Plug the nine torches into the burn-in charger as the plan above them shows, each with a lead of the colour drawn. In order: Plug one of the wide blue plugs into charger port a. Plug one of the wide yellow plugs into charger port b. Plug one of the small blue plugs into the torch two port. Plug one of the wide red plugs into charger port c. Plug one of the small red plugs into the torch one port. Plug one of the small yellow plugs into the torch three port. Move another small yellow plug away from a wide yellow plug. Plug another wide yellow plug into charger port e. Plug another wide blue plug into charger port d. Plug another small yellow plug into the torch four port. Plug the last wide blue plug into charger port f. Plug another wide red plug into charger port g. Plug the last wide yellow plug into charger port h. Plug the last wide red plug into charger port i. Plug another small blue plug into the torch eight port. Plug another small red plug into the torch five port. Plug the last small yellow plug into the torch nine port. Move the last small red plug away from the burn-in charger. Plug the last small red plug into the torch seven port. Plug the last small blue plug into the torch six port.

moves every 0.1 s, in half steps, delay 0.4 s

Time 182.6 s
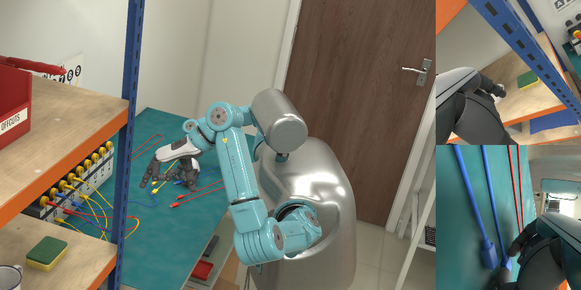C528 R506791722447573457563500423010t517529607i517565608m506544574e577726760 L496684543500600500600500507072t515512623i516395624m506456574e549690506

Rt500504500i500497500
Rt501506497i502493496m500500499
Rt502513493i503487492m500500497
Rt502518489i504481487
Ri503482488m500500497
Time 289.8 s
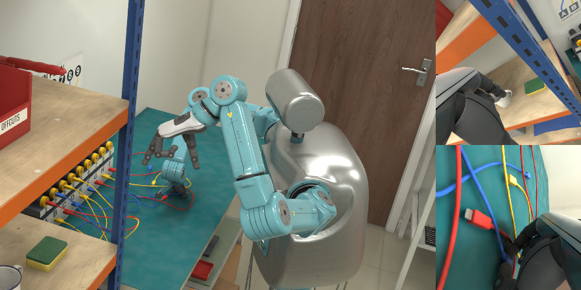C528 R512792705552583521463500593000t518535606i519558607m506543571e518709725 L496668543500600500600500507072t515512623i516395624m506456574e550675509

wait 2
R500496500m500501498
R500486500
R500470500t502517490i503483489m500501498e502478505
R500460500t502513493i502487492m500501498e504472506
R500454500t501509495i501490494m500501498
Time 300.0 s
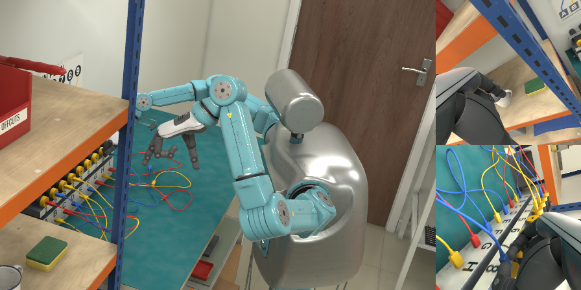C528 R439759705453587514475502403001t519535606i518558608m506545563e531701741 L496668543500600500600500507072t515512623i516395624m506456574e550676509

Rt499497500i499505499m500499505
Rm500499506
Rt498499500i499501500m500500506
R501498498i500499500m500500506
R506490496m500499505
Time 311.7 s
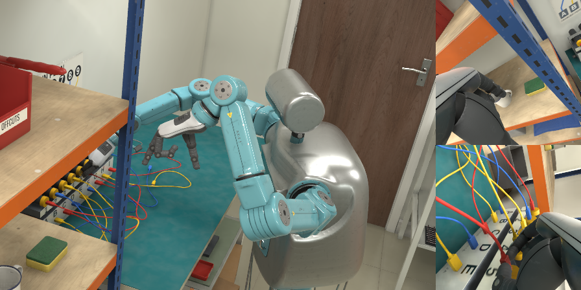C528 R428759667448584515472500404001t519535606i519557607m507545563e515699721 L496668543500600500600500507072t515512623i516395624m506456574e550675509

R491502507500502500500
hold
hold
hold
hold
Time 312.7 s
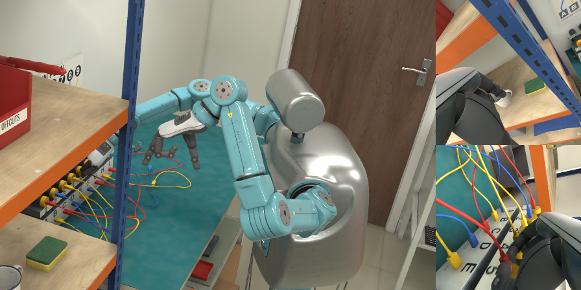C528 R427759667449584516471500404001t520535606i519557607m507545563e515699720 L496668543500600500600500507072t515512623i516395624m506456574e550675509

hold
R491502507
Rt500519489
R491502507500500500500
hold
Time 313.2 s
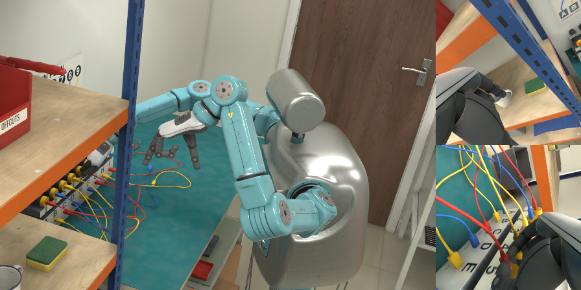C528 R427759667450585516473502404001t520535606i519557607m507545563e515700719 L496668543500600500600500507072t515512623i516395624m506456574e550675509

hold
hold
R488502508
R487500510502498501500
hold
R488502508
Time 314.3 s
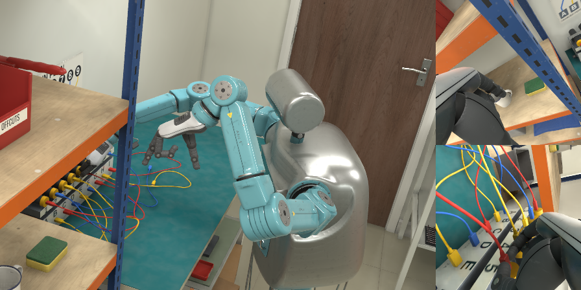C528 R426759668450585515476503403001t520535606i519557608m507545563e514701719 L496668543500600500600500507072t515512623i516395624m506456574e550675509

R491502507
R490502509
hold
hold
R495500507
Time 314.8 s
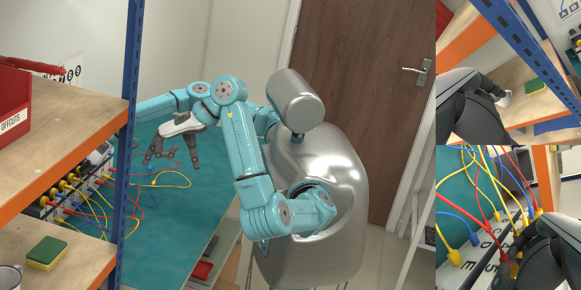C528 R426759668450585515476503403001t520535606i518557608m507545563e514701719 L496668543500600500600500507072t515512623i516395624m506456574e550675509

R499502504t498514492i503485491
R500502504t499505497i501495497
Rt500499500i500501500
hold
Rt501497501i500502500
Rt500496502i499502500
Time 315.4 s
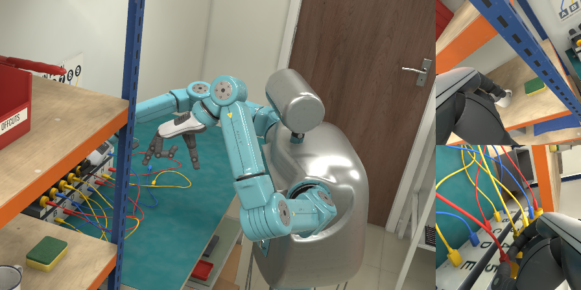C528 R426759668450585515476503403001t520535606i518557608m507545563e514701719 L496668543500600500600500507072t515512623i516395624m506456574e550675509

Rt500495500i499505499m500500502
Rt499497500i499505500m500499506
R500500500t498498499m500498507
Rm500499507
R501498498i500499500m500500506
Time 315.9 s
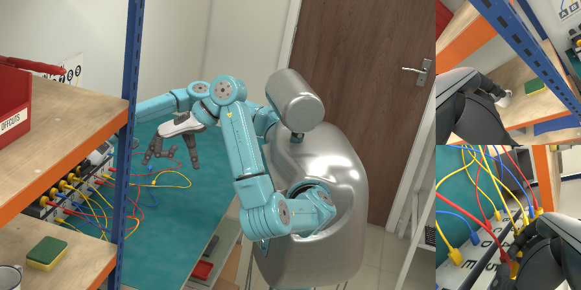C528 R426759668450585516475503403005t520533607i518560608m507545563e514701719 L496668543500600500600500507072t515512623i516395624m506456574e550675509

R508490497t499500500i500499500
R517482494
R532476489m500500501e512468518
R546474488e518460524
R554480500e525464534
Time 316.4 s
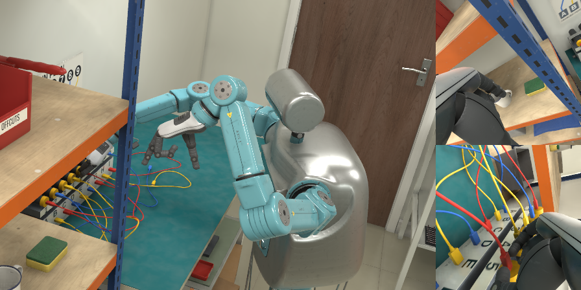C528 R426759668450585516475503403010t518529606i517565608m507543571e514701719 L496668543500600500600500507072t515512623i516395624m506456574e550675509

R557490519499496497500t500497500i500503500e533480546
R560494539499486497500e543502560
R562496555500476496500t500498500e551518568
R562498566499462493500e555534567
R561500569499452493500e551538557
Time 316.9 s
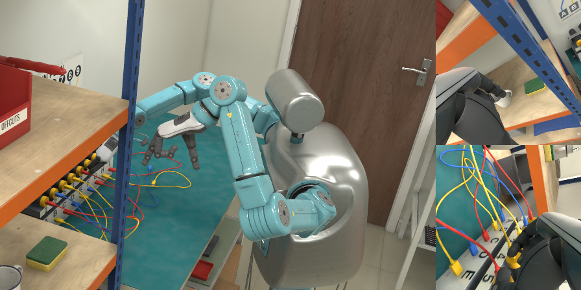C528 R435753667450585516475503403009t517529606i518564608m507543574e519693725 L496668543500600500600500507072t515512623i516395624m506456574e550675509

R556502570499446493500
R549500565499444491500
R546500562499442491500
R545504559501440492500
R544512558501440492500
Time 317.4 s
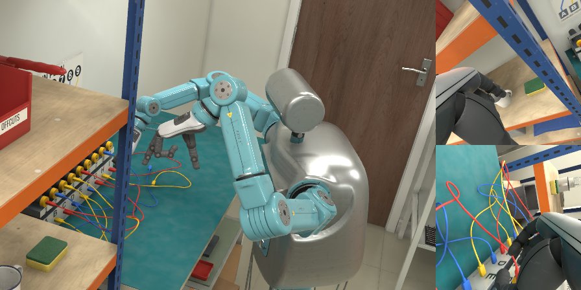C528 R450752679450587505496503400013t517527606i518567608m507543574e532698741 L496668543500600500600500507072t515512623i516395624m506456574e550675509

R542518556504440491500e480506486
R541524555503440493500e477504482
R539530552505442493500e478506480
R540542550505444493500e478512480
R540554546507446494500
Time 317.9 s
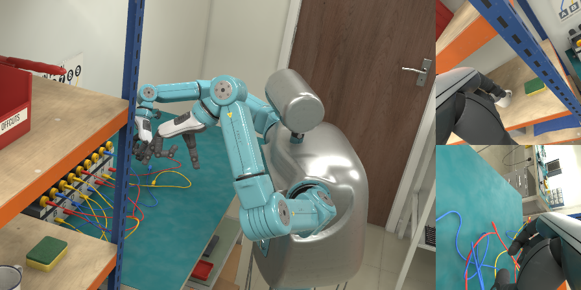C528 R465754696462590479551502414013t518527606i518567608m507543574e535703745 L496668543500600500600500507072t515512623i516395624m506456574e550675509

R534568539506452496500
R530576533506460496500
R525574525503474497500
R519566518503486499500
R513550512
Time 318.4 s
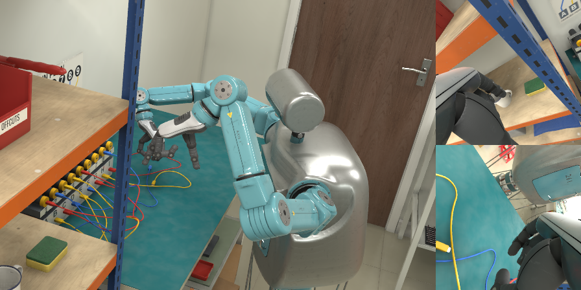C528 R476763709481593468587501450013t518527606i518567608m507543574e530706740 L496668543500600500600500507072t515512623i516395624m506456574e550675509

R510534508
R505516504
R502504501500500500500
R500500500
hold
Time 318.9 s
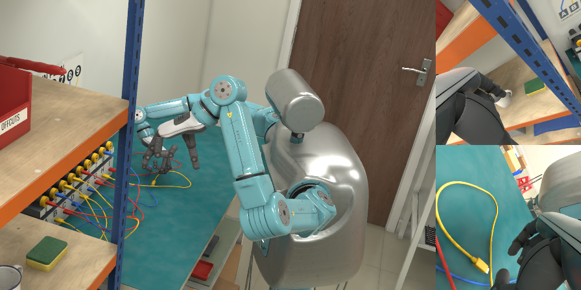C528 R483781715490594467595500470013t518527606i518567608m507543574e529713738 L496668543500600500600500507072t515512623i516395624m506456574e550675509

hold
R498510499t500504500i500495500e496498494
R498522499t500505498i500495498
R498534499500498500500t500502500i500498500
R500540500t500502499i500497499
R498534499500498500500t501508497i502491496m500500498
R500522500t500500501i500500501m500500501
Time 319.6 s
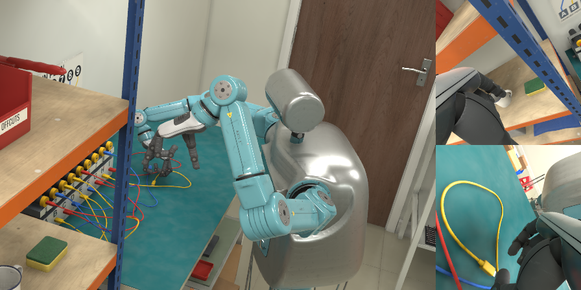C528 R483784716490594467595500470012t518528606i518567608m507543574e529714738 L496668543500600500600500507072t515512623i516395624m506456574e550675509

R500510500t501505499i501495499m500500499
Rt500497502i499504503m500500502
Rt500497501
Rt500500501i500499500m500500501
Rt501509496i502491496m500500498
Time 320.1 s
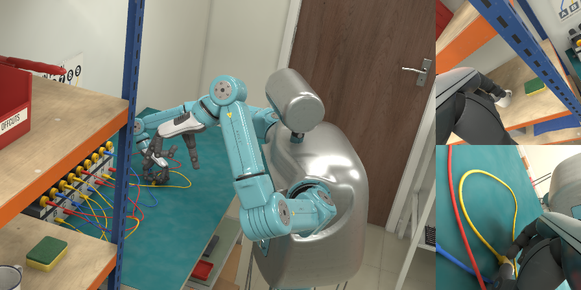C528 R483792716490594467596500471002t518534604i519559605m507543573e526718735 L496668543500600500600500507072t515512623i516395624m506456574e550675509

Rt502517491i503484491m500500497
Rt501513493i502488494m500500497
Rt501512494m500500497
Rm500500497
Rt501512493i502488493m500500497
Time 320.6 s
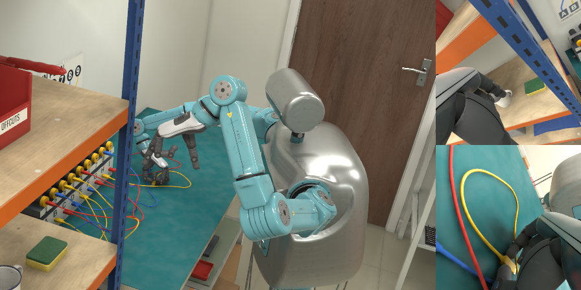C528 R483792716490594467596500471002t518534606i519559607m507543574e526718734 L496668543500600500600500507072t515512623i516395624m506456574e550675509

R500502500t501513493i502487493m500500497
Rm500500497
Rt501514492i502486491m500500497
Rt501516490i499485490m500500497
Rt502518489i499484489m500500497
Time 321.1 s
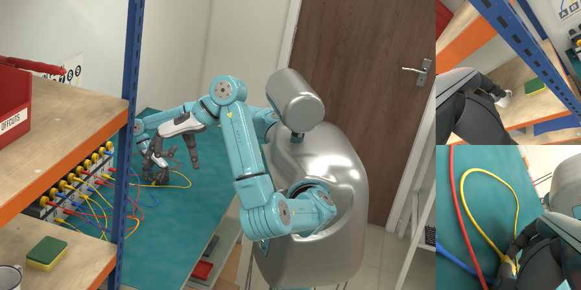C528 R483792716490594467596500471001t518535606i519558607m507543569e526718735 L496668543500600500600500507072t515512623i516395624m506456574e550675509

Rm500501498
hold
Rm500501499
R500494500
R498484499
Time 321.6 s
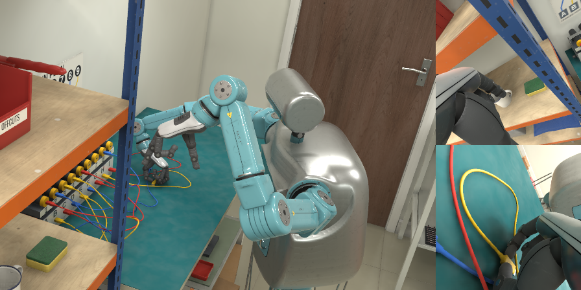C528 R483792716490594467596500471000t518536606i520558607m507543564e526718735 L496668543500600500600500507072t515512623i516395624m506456574e550675509

R494470498
R488460497
R484458498500506500500
R480464496500512500500
R480466496500524500500e498482506
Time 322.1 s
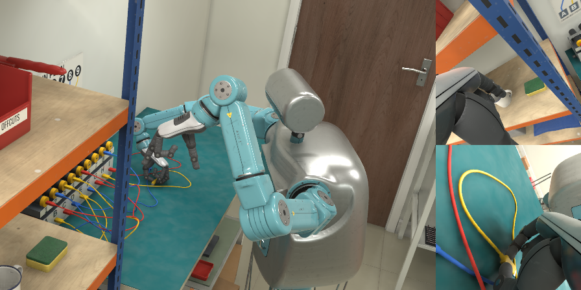C528 R483791716490594467596500471001t518536606i519558607m507545563e527718735 L496668543500600500600500507072t515512623i516395624m506456574e550675509

R480468496500534500500
R480470496500544500500
R478470496500554500500
R478470496501560498500
R479470494500562500500
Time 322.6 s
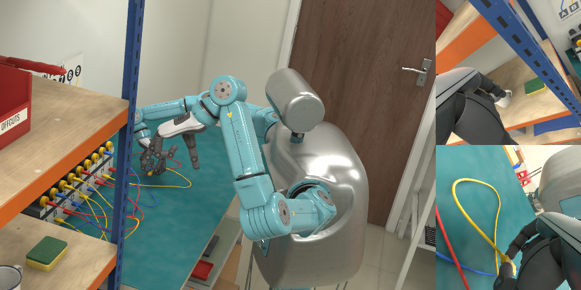C528 R479782715488594468594500465000t518536606i519558607m507545563e526713736 L496668543500600500600500507072t515512623i516395624m506456574e550675509

R479472494500562500500e536480534
R479474494500562500500
R477474493500562500500
R477474493501564498500
R474474494501562498500
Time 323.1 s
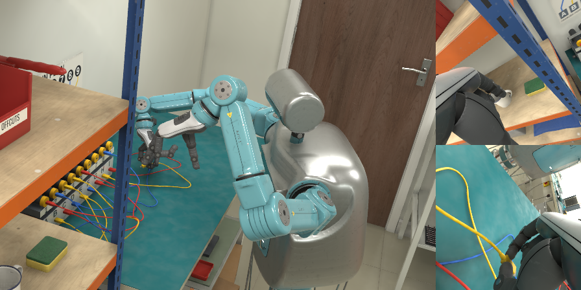C528 R472773714474594479564500423000t518536605i519558607m507545563e534710743 L496668543500600500600500507072t515512623i516395624m506456574e550675509

R472474495500558500500
R469474496498552499500
R469476496498546499500e506482502
R468478498500534500500
R468480500500522500500
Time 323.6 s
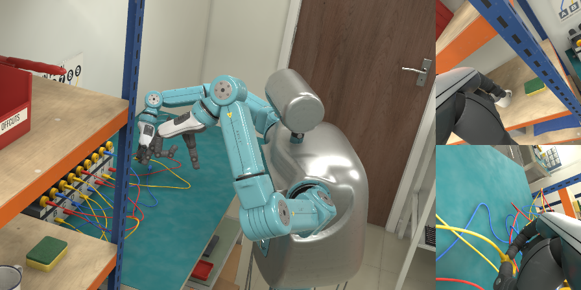C528 R466766713468595497511501401000t518537605i519557607m507545563e543706750 L496668543500600500600500507072t515512623i516395624m506456574e550675509

R462488504500514500500
R457494506
R462500509
R471504508
R484504507
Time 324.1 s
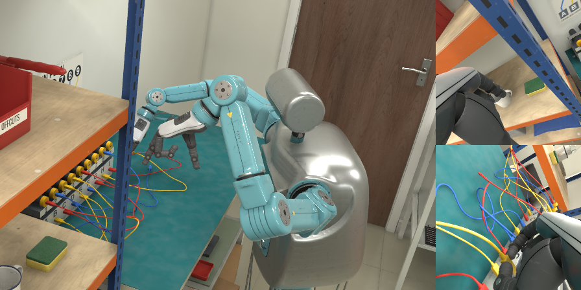C528 R458760713470595508475501403000t518536605i519558607m507545563e543702750 L496668543500600500600500507072t515512623i516395624m506456574e550675509

hold
hold
R497500503499502502500
R491500505497504503500
R491500505493506501500
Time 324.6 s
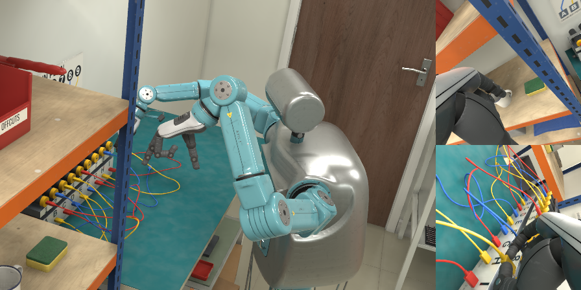C528 R449760715470595509473500404000t518536605i519558607m507545563e536703745 L496668543500600500600500507072t515512623i516395624m506456574e550675509

R491500505490506503500t503517490i503483488
R490500504490504503500
R489500506493504501500
R490500503
R492500503
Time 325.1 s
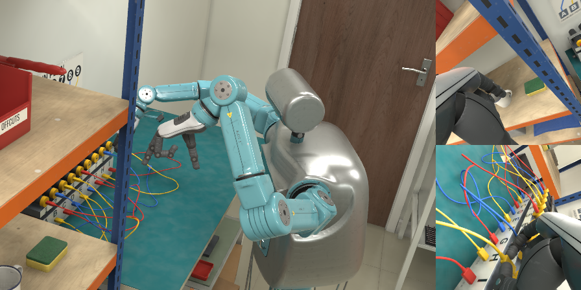C528 R448760716469595508471498404000t518536606i519558607m507545563e536704745 L496668543500600500600500507072t515512623i516395624m506456574e550675509

R496500500
hold
R497500501
hold
hold
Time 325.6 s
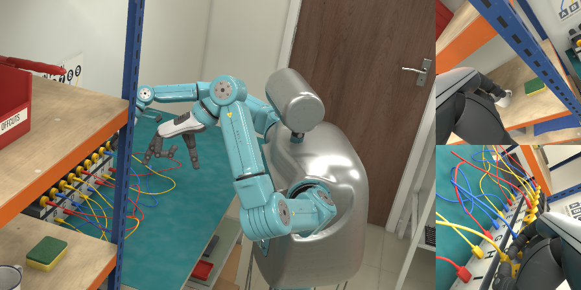C528 R445760717468595503468492406000t519536606i519558607m507545563e535705744 L496668543500600500600500507072t515512623i516395624m506456574e550675509

R495500502507500499500
R492500503515500495500
R492502503512500496500
R491502505
R491502505
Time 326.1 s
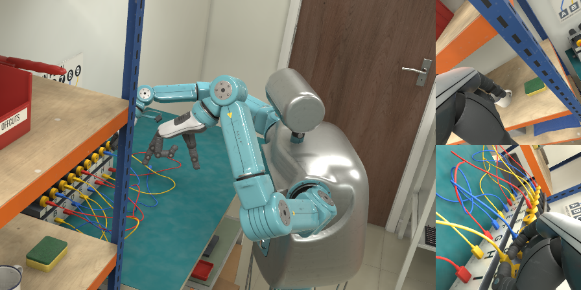C528 R445760717468595503468492406001t519535606i519558607m507545563e535705744 L496668543500600500600500507072t515512623i516395624m506456574e550675509

R490502504
hold
R491502505
hold
hold
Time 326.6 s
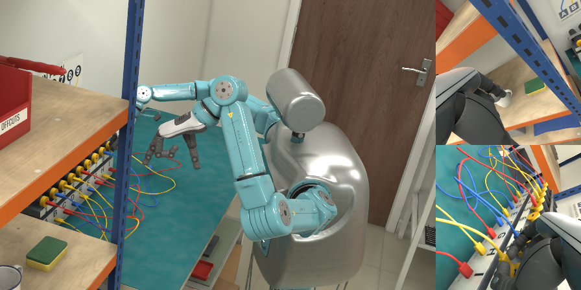C528 R445760717470595510468500405001t521535606i519558607m507545563e533704743 L496668543500600500600500507072t515512623i516395624m506456574e550675509

R497500503
R501500503
R509502499t498518490
R517502496e511492511
R517500494
R513498494
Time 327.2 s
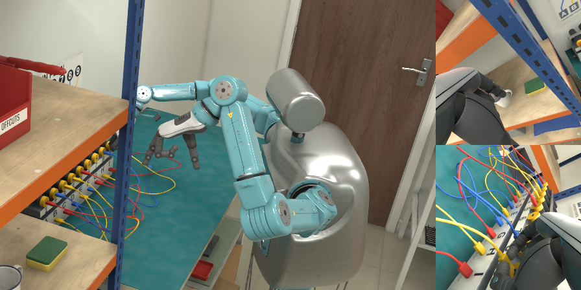C528 R445760717470595510468500405001t521535606i519558607m507545563e533704743 L496668543500600500600500507072t515512623i516395624m506456574e550675509

R507500499
hold
hold
hold
R496498499501498498500
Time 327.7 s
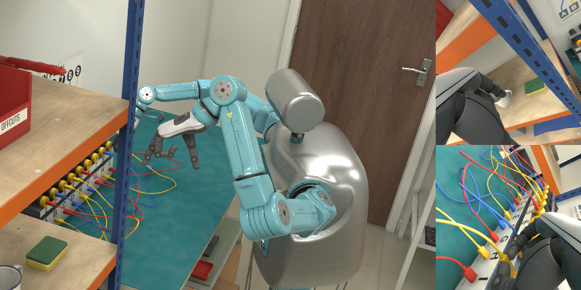C528 R448760716470595510468500405001t520535607i519558607m507545563e536703745 L496668543500600500600500507072t515512623i516395624m506456574e550675509

R494496500503496499500
R492496499504492500500
R494498500505490498500
R491500501505490498500
R490500504504492500500
R490500503
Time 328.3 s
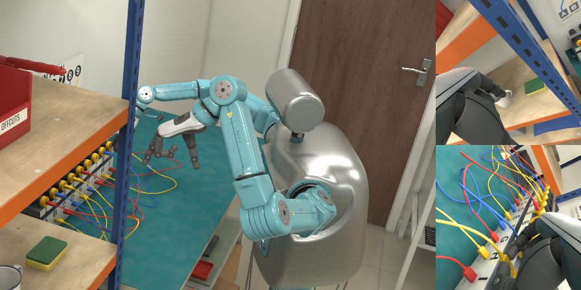C528 R447759716471595510469501405001t520535607i519558607m507545563e535702745 L496668543500600500600500507072t515512623i516395624m506456574e550675509

R492500503
hold
hold
hold
hold
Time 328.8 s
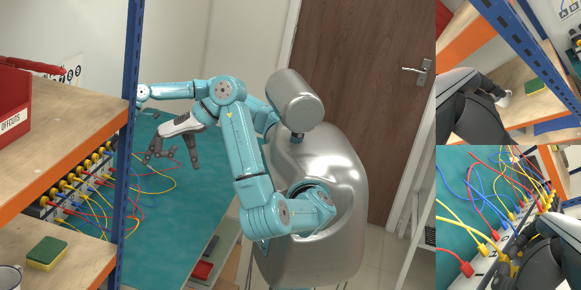C528 R445759716471595512476505403001t520535607i519558607m507545563e532703742 L496668543500600500600500507072t515512623i516395624m506456574e550675509

Rt499517489i504483487
hold
hold
R497500503502500501500
R495500502508500497500
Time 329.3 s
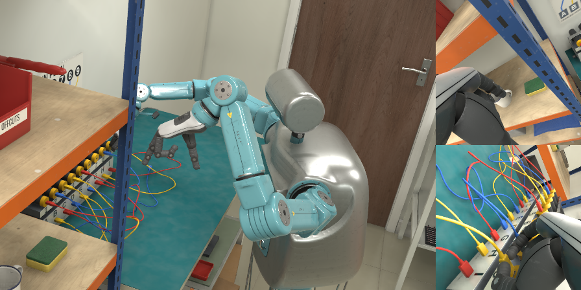C528 R445759717471595512476505403001t520535607i519558607m507545563e531703741 L496668543500600500600500507072t515512623i516395624m506456574e550675509

R492500503515500495500
R491500505
R490502504
R489502506
hold
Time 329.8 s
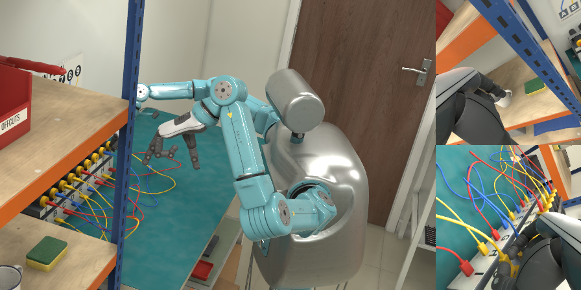C528 R445759717471595514477507403001t520535606i518558607m507545563e531702741 L496668543500600500600500507072t515512623i516395624m506456574e550675509

R491502507
hold
Rt498518489
hold
hold
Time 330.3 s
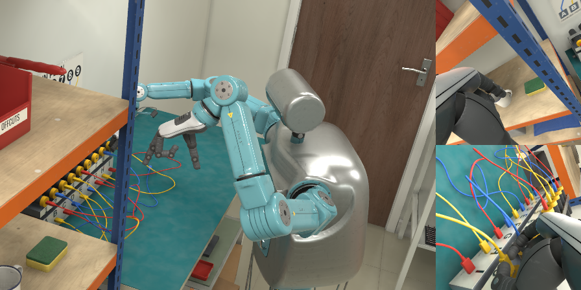C528 R444759717473595518477512403001t520535606i519558607m507545563e529702739 L496668543500600500600500507072t515512623i516395624m506456574e550675509

R489500511490496498500
R488500513480490496500
R487500512484492498500
hold
hold
hold
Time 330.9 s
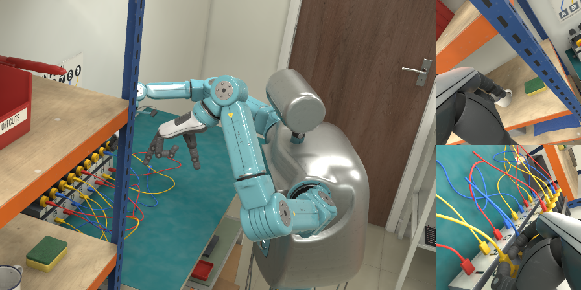C528 R444759717474596513480507402001t520535606i518558607m507545563e528702739 L496668543500600500600500507072t515512623i516395624m506456574e550675509

R493504508503508510500
R491506507506512517500
R491504507503508514500t497517489
hold
hold
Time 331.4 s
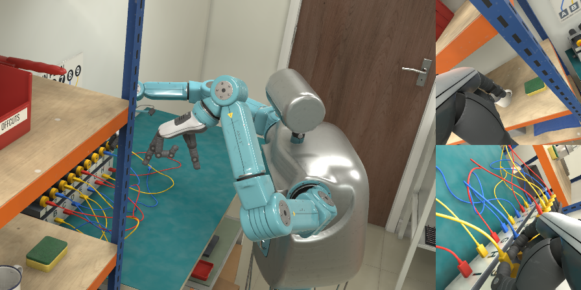C528 R443759717474596507482503402001t520535606i519558607m507545563e526704736 L496668543500600500600500507072t515512623i516395624m506456574e550675509

hold
hold
R491502507
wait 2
R496500505
R500500504t498513492i503486491
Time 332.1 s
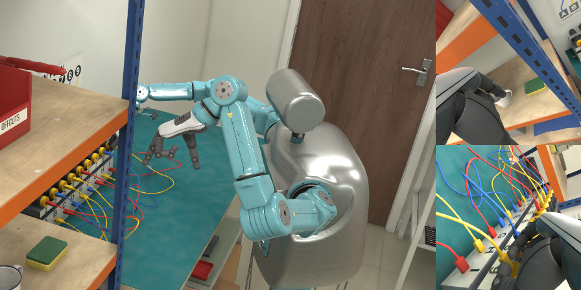C528 R443759717467594510478503403001t520535606i519558607m507545563e531704741 L496668543500600500600500507072t515512623i516395624m506456574e550675509

R503500503t499505498i501495498
Rt500499500i500501500
Rt501498500
Rt501497500i500502499
Rt500497500i500502499
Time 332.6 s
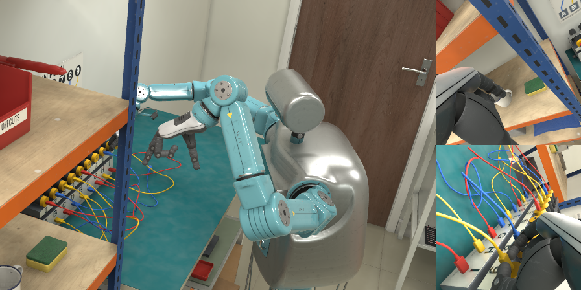C528 R443759717466594510478503403001t519535606i518558607m507545563e531704741 L496668543500600500600500507072t515512623i516395624m506456574e550675509

Rt500496501i500503500
Rt500497500
Ri499502500
Rt499499499m500499503
Ri499501501m500499507
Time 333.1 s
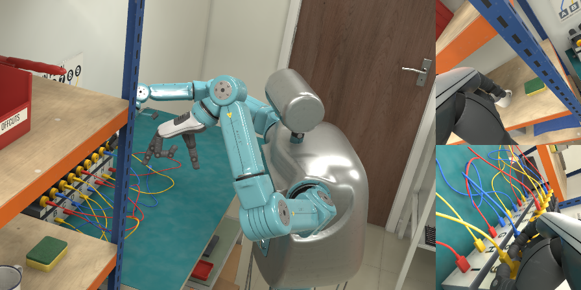C528 R443759718466594511477503403004t520533606i518560607m507545563e531704741 L496668543500600500600500507072t515512623i516395624m506456574e550675509

R507492499t498500500m500499509
R517482494e518480514
R532474489m499500505e533478524
R546472486
R553478497501502498500
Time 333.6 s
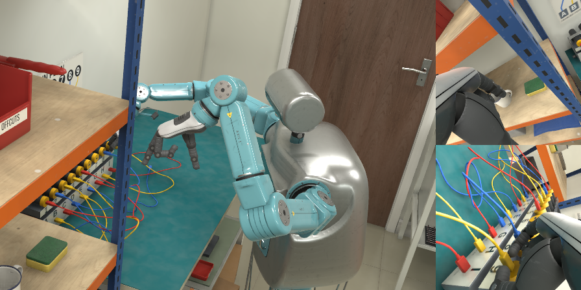C528 R443759718466594511477503403009t519530606i518564607m507543567e531704741 L496668543500600500600500507072t515512623i516395624m506456574e550675509

R555486513499506497500t500497500i500503500
R554492532498514495500
R552494547496524490500
R548498553491538484500
R542500558490548481500
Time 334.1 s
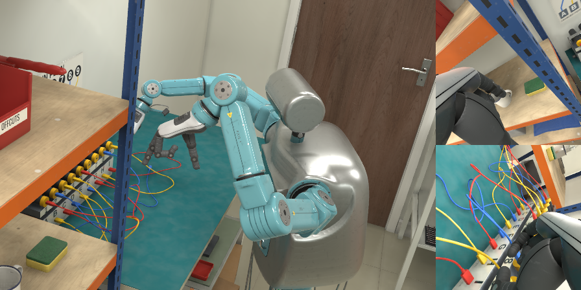C528 R454753716467594512476503403009t518530606i518564608m506543574e540700748 L496668543500600500600500507072t515512623i516395624m506456574e550675509

R533500558489552478500
R524500559485554479500t499500500
R513498559483556483500
R507500559481556484500
R497500557480556486500
